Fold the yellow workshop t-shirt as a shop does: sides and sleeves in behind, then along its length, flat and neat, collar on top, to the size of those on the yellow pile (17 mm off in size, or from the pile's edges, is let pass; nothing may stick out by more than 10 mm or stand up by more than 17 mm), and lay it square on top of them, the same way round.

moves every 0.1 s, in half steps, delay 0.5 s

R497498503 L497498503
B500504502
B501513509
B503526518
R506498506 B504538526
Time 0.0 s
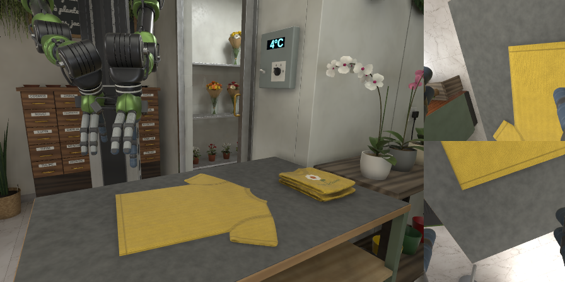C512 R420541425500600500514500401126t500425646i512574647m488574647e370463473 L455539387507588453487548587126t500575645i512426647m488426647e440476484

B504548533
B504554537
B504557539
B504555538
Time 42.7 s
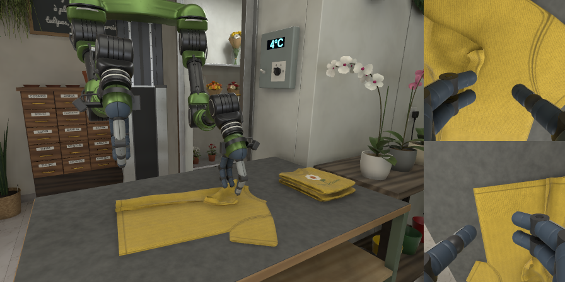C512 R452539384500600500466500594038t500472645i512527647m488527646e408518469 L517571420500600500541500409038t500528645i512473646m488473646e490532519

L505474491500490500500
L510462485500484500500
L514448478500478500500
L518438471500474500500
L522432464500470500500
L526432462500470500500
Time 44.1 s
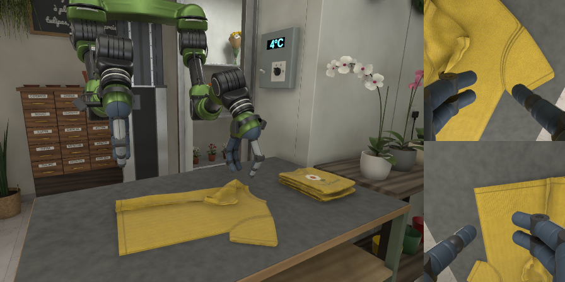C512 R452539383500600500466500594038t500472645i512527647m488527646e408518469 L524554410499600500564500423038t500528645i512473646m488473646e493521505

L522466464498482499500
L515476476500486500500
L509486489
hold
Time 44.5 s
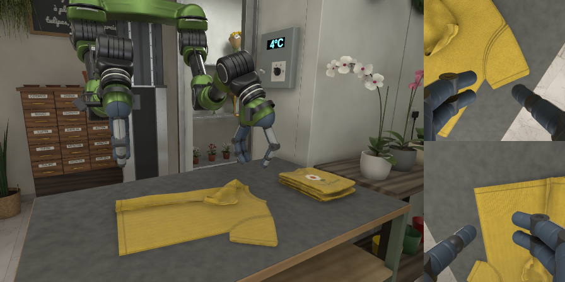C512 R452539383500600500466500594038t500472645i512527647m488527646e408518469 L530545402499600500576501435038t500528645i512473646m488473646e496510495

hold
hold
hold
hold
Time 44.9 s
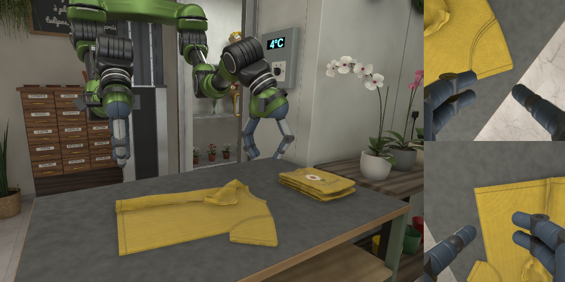C512 R452539383500600500466500594038t500472645i512527647m488527646e408518469 L534539395500600500583500444038t500528645i512473646m488473646e498498488

B503500500
B506500500
B508500500
B509500500
B509500501
B507500501
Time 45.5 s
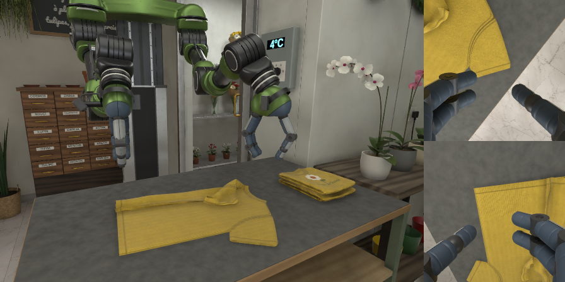C512 R452539383500600500466500594038t500472645i512527647m488527646e408518469 L535538394500600500584500445038t500528645i512473646m488473646e499496486

B504500500
hold
hold
L498498503
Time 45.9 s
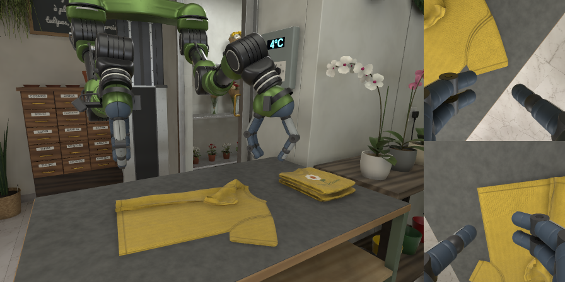C512 R453539381500600500466500594038t500472645i512527647m488527646e409518466 L536539391500600500584500445038t500528645i512473646m488473646e500496484

hold
hold
hold
hold
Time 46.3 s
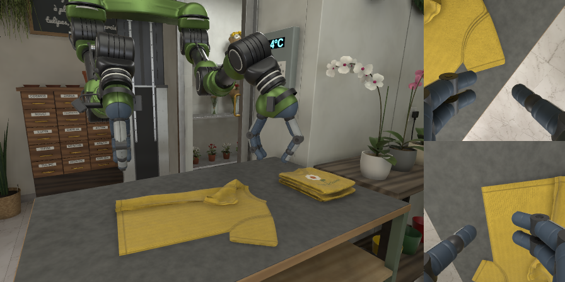C512 R454539379500600500466500594038t500472645i512527647m488527646e409518465 L537538389500600500584500445038t500528645i512473646m488473646e500496482

hold
hold
hold
hold
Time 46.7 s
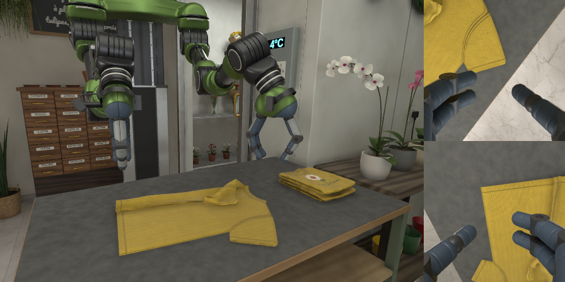C512 R454538379500600500466500594038t500472645i512527647m488527646e409518465 L537538389500600500584500445038t500528645i512473646m488473646e500496482

hold
hold
hold
hold
hold
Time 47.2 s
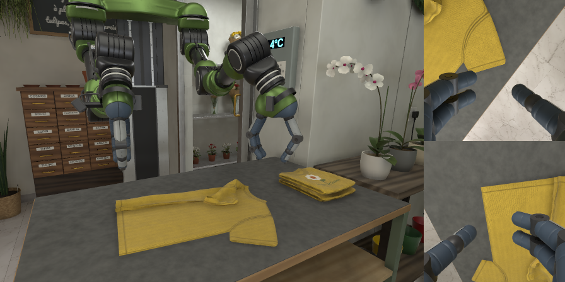C512 R454538379500600500466500594038t500472645i512527647m488527646e409518465 L537538389500600500584500445038t500528645i512473646m488473646e500496482

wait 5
R499504502e502502497 L498504503e502498497
R499516502e502514497 L498516503e502510497
R499534502e502532497 L498532503e502528497
R499550502e501546498 L499550502e502542497
R499564502e500556500 L499564502e502550497
R499566502e500558500 L501566503e502552497
R499562502e500558500 L500562504e501552498
R498558503e501554498 L500556504e502552497
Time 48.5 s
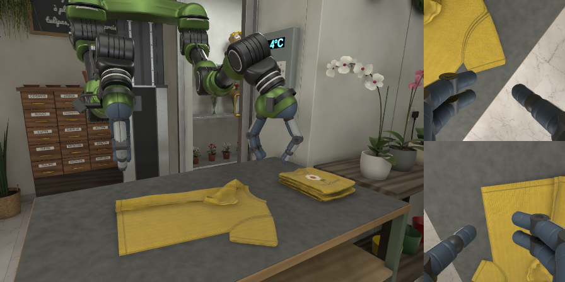C512 R454539379500600500466500594038t500472645i512527647m488527646e409519465 L537539389500600500584500445038t500528645i512473646m488473646e500497482

R498554503e501554498 L498554503e502550497
R499554502e502554497 L498554503e502550497
R499556502e502554497 L499556502e502550497
R499558502e502554497 L499558502e502550497
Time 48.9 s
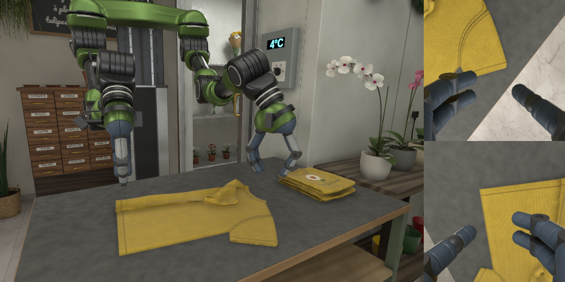C512 R454548379500600500466500594038t500472645i512527647m488527646e409527465 L537548389500600500584500445038t500528645i512473646m488473646e500505482

R499556502e502554497 L499556502e502550497
R499554502e502554497 L498554503e502550497
R499552502e502554497 L498552503e502550497
R499546502e503552495 L498546503e502550497
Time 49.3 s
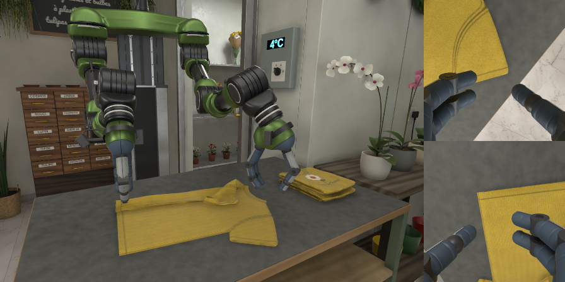C512 R454558379500600500466500594038t500472645i512527647m488527646e409536465 L537558389500600500584500445038t500528645i512473646m488473646e500514482

R499534502e504542493 L498534503e503540495
hold
hold
hold
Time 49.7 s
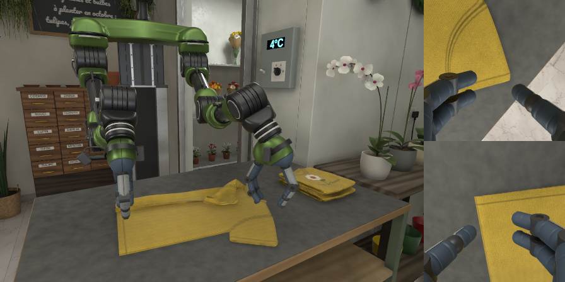C512 R454568379500600500466500594038t500472645i512527647m488527646e409547465 L537568389500600500584500445038t500528645i512473646m488473646e500525482

hold
R501504503 L501504503
R500508500 L501508498
R501516498500502500500 L502516497
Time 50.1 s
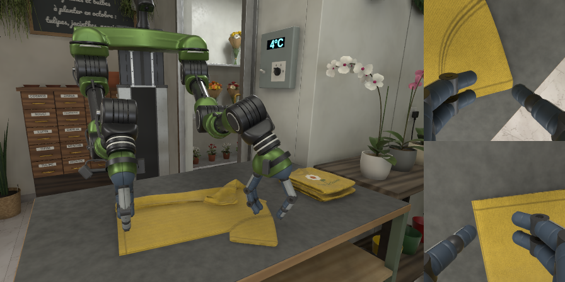C512 R454573379500600500466500594038t500472645i512527647m488527646e409553464 L537573389500600500584500446038t500528645i512473646m488473646e500531482

R503522495 L503522495
R504530493500504500500 L504528493
R505534491500504500500 L504532489
R505536491500504500500 L504534489
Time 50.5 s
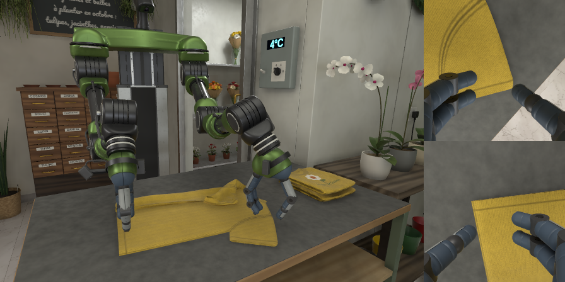C512 R454573379500600500466500594038t500472645i512527647m488527646e409553464 L536573389500600500584500445038t500528645i512473646m488473646e500531482

R505536491498504499500 L504536489
R505534491498504499500 L504534489
R502532492 L505530491
R502524492500504500500 L503524495
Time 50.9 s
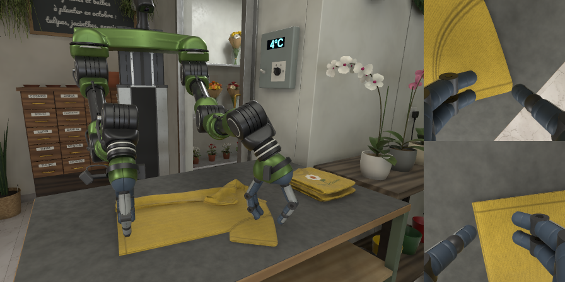C512 R454576378500600500467500595038t500472645i512527647m488527646e409553465 L537577388500600500584500445038t500528645i512473646m488473646e501530481

R500518496 L501516498
R501510498 L500510500
R500508500 L499506502
R501506503 L500504504
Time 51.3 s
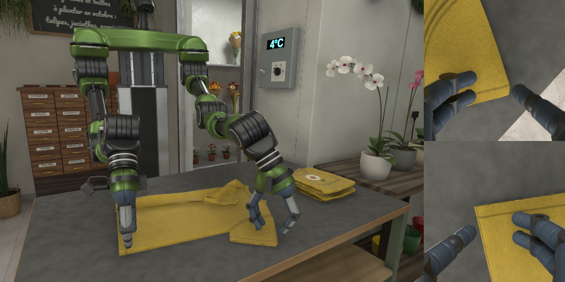C512 R455582376500600500470500595038t500472645i512527647m488527646e409553465 L538582386500600501584501445038t500528645i512473646m488473646e501526479

R499506502 L499504506
R499504502 L499504506
R499506502 L499504506
hold
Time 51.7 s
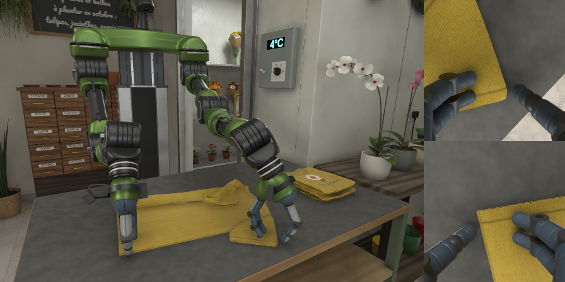C512 R456586375500600500471500596038t500472645i512527647m488527646e409553465 L538586384500600500584501445038t500528645i512473646m488473646e502521478

hold
Lm500500501
Li500500501
Rm500500501
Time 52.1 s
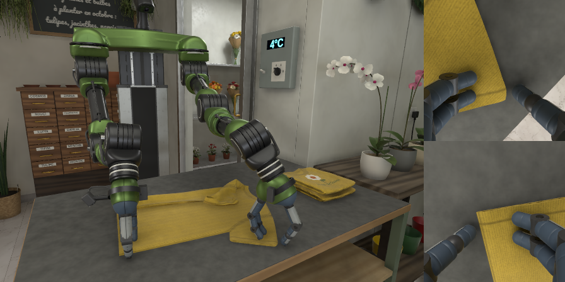C512 R456587375500600500471500596038t500472645i512527647m488527646e409553465 L539587384500600500584500445038t500528645i512473646m488473646e502520477

hold
hold
R499506502502500501500m500501501 L500504504502500501500
R499506502505500503500 L499504506503500504500
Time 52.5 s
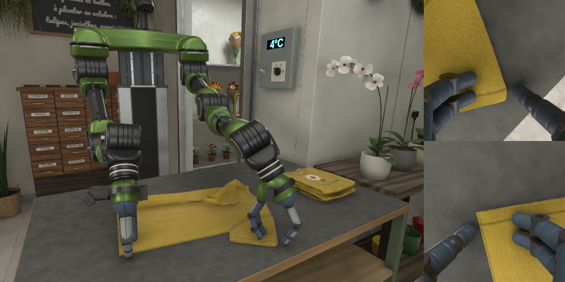C512 R456587375500600501471499596038t500472645i512527646m488527646e409553465 L538587384500600500584500445038t500528645i512473647m488473647e502519477

R499506502508500502500 L499504506504500505500e509438484
R499508502510500503500 L498504508e507452488
Li500499500
Rm500501500
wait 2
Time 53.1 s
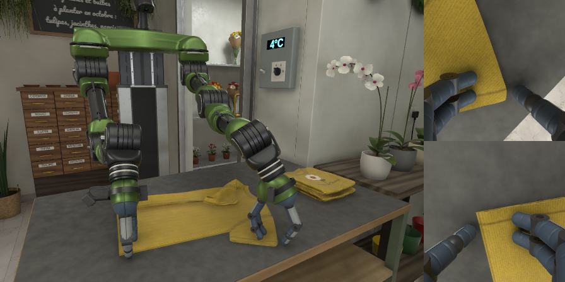C512 R456587375499600503471497596038t500472645i512527646m488527647e410552464 L539587384498600501584502445037t500528645i512473647m488473647e503514475

Lt500501500
hold
Rt500503501i500496500m500495500 Lt500496500i500504500m500504500
R499508506t500504501i500495500m500494500 L497504510i500505500m500505500e499520506
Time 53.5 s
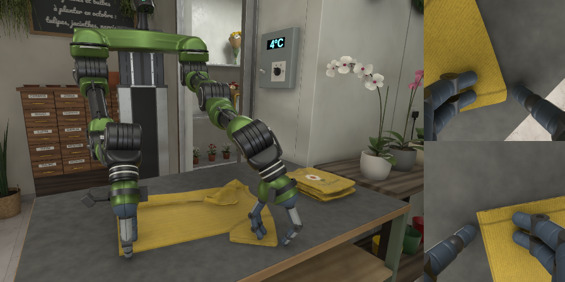C512 R456587375498600505471495596038t500472645i512527647m488527647e410551462 L539587384497600502584503446037t500528645i512473647m488473647e503510474

R498508508504500500500t500505500i500495500 L494504510501500503500i500505500m500506500e498536512
R496508511t500506500i500495500m500494500 L491504511t500495500i500505500m500506500e497546514
R497510514506500501500i500495500m500494500 L490504513i500505500m500506500e497544510
R496510516i500495500m500494500 L490504515t500495500i500505500m500506500
R496510516t500507499i500495500m500494500 L490504515502500501500t500495500i500506500m500506499
R496510516505500503500i500495500m500494500 L490504513503500502500t500495500i500506500m500506499
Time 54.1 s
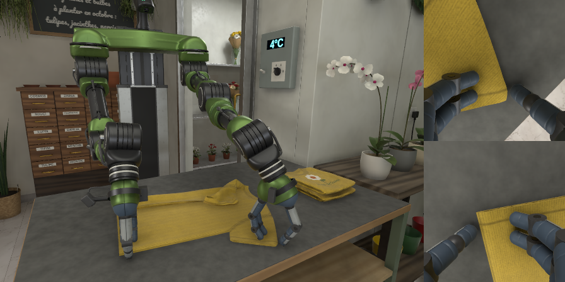C512 R456587375499600504471495596034t500472646i512524647m488523647e410551462 L538587384497600502584503445033t500525645i512476647m488475647e503510474

R496510516t500507499i500495500m500494500 L490504513t500495500i500506500m500506500
R494508515508500502500i500495500m500494500 L490504513503500504500t500495500i500506500m500505500
R494508515t500506500i500495500m500494500 L488504514t500494500i500506500m500505500
R494508515i500495500m500493500 L488504514t500494500i500506500m500506500
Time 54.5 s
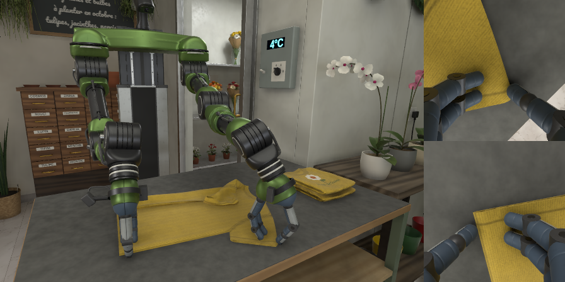C512 R456586376499600505471495596027t500473646i512518647m488517647e410551463 L537587385496600502584504446024t500522645i512481647m488480647e502518476

R494508515t500501499i500494500m500493499 L488504514503500504500t500494500i500506500m500505500
R496510516505500503500i500494500m500493499 L489504512t500494500i500506500m500505500
R496508516i500494500 L489504512t500493499i500506499m500506499
Rt500501500i500494500 Lt500493499i500507499m500505500
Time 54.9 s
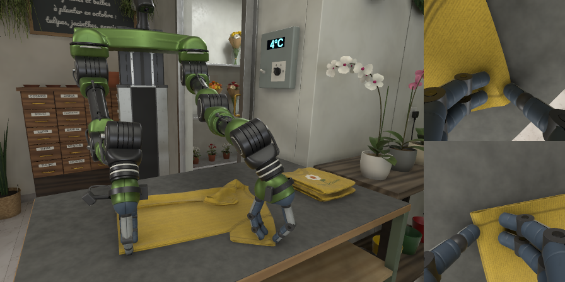C512 R455586377498600507471493596019t500476646i512513647m488510647e410552463 L536587386496600503584505446014t500518646i512487647m488487647e502520477

R497508510i500499499 Lt500493499m500505500
Rt500509498i500495497m500495498 L496504507502502501500m500505500
R496508507504500500500t500515495i500492495m500491495 Lt500497499i500502499m500502499
R497508505t500518494i500490495m500489494 Lt500491496i500507497m500507497
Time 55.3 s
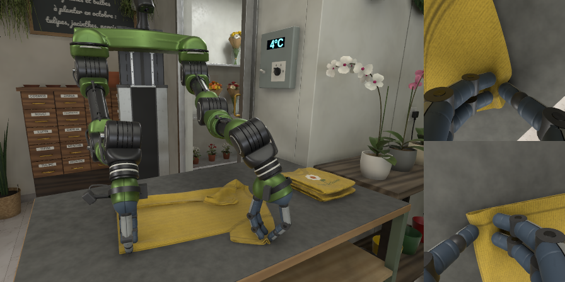C512 R455586379498600508471492595014t500474646i512506647m488503647e410552464 L535587387494600503584507446002t500513646i512494647m488493647e502523478

Ri500492496m500491495 Lt500485493i500511495m500511495
Rt500510497m500493497 Lt500481490i500514493m500514493
Lt500482491
hold
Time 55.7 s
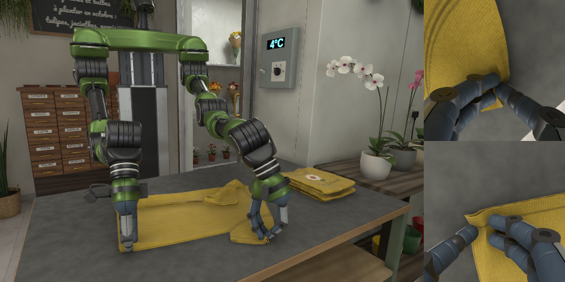C512 R455587379497600508471491595007t500476645i512501645m488499646e410553464 L534587387494600504584507445000t500510647i512497647m488496648e501524479

Ri500494498
hold
hold
Rt500510496i500494497
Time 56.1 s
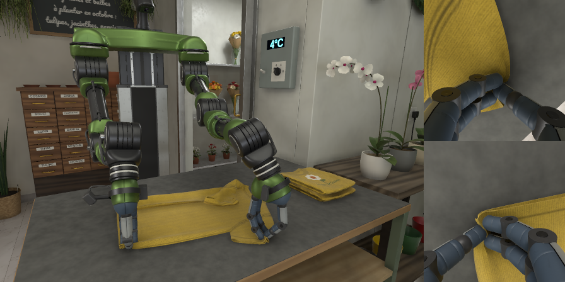C512 R454587380497600510471490595000t500483643i512497643m488495644e410553464 L534587387494600504583507445000t500507645i512501646m488496647e501524479

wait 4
R498500503500500500500 L497500505
R498498503497500501500 L496496507499500497500
R497494505494500499500 L495490509497500494500
R497490505490500497500 L494482510493500492500
R496486507489500496500 L493476512492500489500
R498484508486500497500 L493474512492500489500
R499486506488500498500 L494478510494500490500
R500490504 L497482510495500493500
R499492502
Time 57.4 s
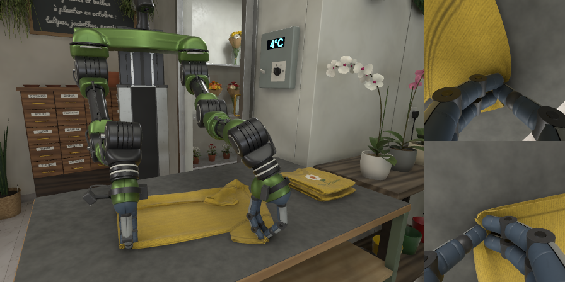C512 R454587380497600509471491595000t500483643i512496644m488495644e410553465 L534587387495600504583506445000t500507645i512501646m488496647e501526479

R499496502498500499500m500493496
hold
hold
hold
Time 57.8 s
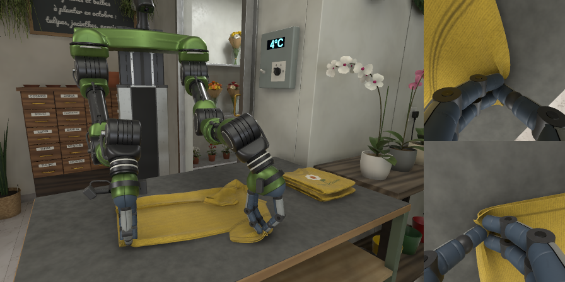C512 R454585381499600502471498596000t500484643i512496644m488495644e408556468 L533583389500600500583500445000t500507645i512501646m488496647e498534483

hold
hold
hold
hold
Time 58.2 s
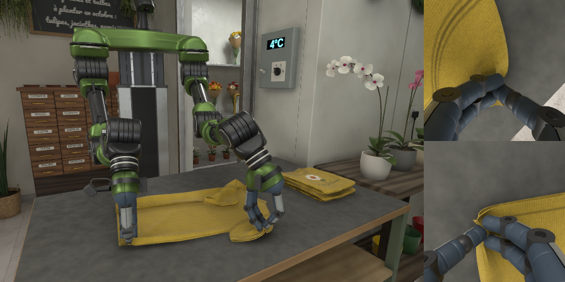C512 R454584381500600500471500596000t500484643i512496644m488495644e408557468 L533582389502600498583497445000t500507645i512501646m488496647e498536484

hold
R498496503 L500494504499500502500
R498496503498500499500 L499490506
R497492505497500498500 L498482512497502501500
R496492507 L497474519496506500500
R495488509495500497500 L496466528494508499500
R494486510494500499500 L495460534494510499500
R495484513492500498500 L492458539495512497500
R494484515492500498500 L491456541495512497500
R494486515492500498500 L490460543495512497500
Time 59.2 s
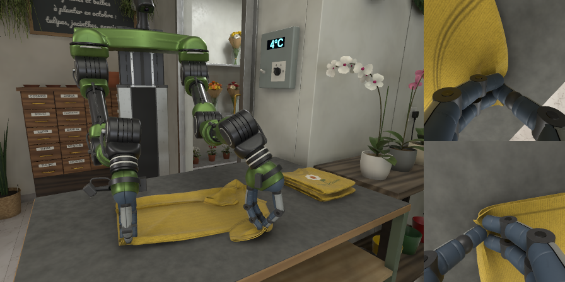C512 R454584381500600500471500596000t500484643i512496644m488495644e408557469 L533581390501600498583498445000t500507645i512501646m488496647e498536484

R492486514493500496500 L489462544493512496500
R491486516491500495500 L488466546493514496500
R490488517491500495500 L490470547493514496500
R492490518492500498500 L487474548495514497500
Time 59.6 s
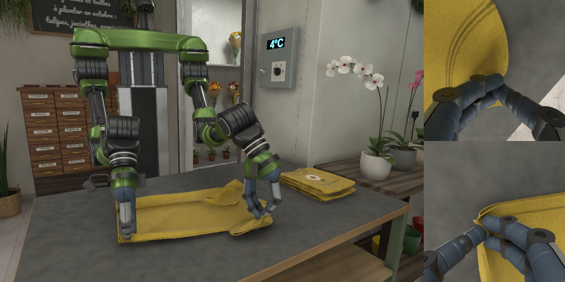C512 R453582382501600497471504596000t500484643i512496644m488495644e407559471 L533575394502600494581495441000t500507645i512501646m488496647e497543489

R492490518492500498500 L487478548496512495500
R492494518492500498500 L486482545496512495500
R492494518492500498500 L486486545496512495500
R493494517493500496500 L488488539495512497500
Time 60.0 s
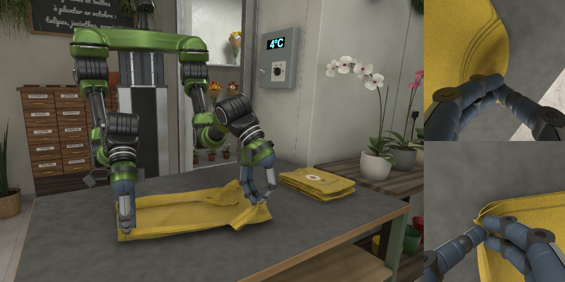C512 R452580384503600492471508595000t500484643i512496644m488495644e406562473 L531570400504599491576491436000t500507645i512501646m488496647e496549494

R494496515495500497500 L490490535495510497500
R496496511 L493494526
L495496518
R497498505498500499500 L497498510
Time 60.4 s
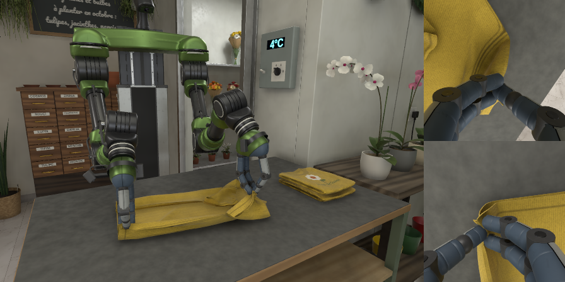C512 R451579386505599488471513595000t500484643i512496644m488495644e404564477 L529566407505599487571487431000t500507645i512501646m488496647e495555500

hold
hold
R499498502
hold
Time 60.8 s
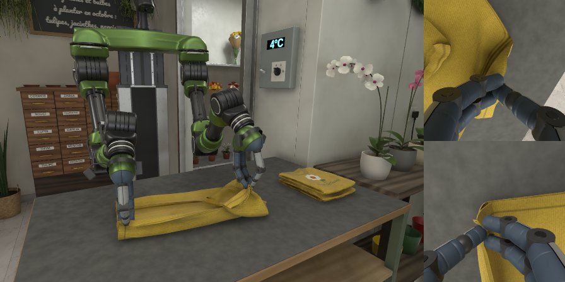C512 R450578389506599485472516594000t500484643i512496644m488495644e402566480 L528565413506599484567484427000t500507645i512501646m488496647e494559504

hold
hold
R499500502 L499500502
Re498490503 Le500492504
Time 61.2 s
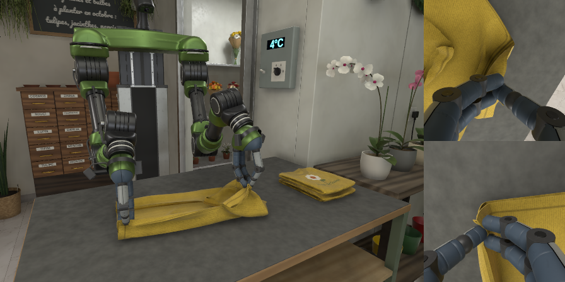C512 R450578389507599484472517594000t500484643i512496644m488495644e402567480 L527565414506599484567484427000t500507645i512501646m488496647e494560505

Re497482505 Le498486508
Re495474509 Le498478512
Re494470510 Le497474514
Re493466512 Le496470516
Re492462514 Le497466519
R499500502e492456514 L499500502e496462520
Re492452514 Le496460520
Re492452514 Le496458520
